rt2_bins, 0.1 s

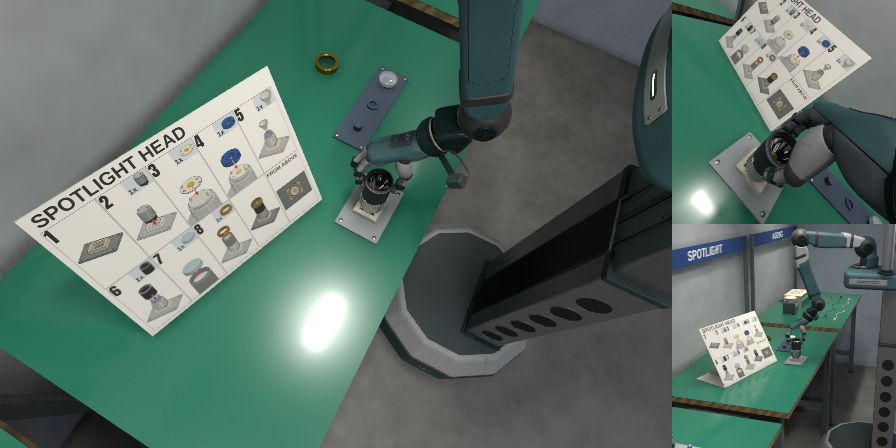R 391 146 110, -2 13 -99, 98 19 1, 48, tips 14 14 124, 24 76 126, 7 77 125. Camera 345 534 757, 11 -39 -92, -89 -45 8

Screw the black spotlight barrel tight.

0 128 127 128 152 127 102 167 128 128 128 128 128 128 128 128 128
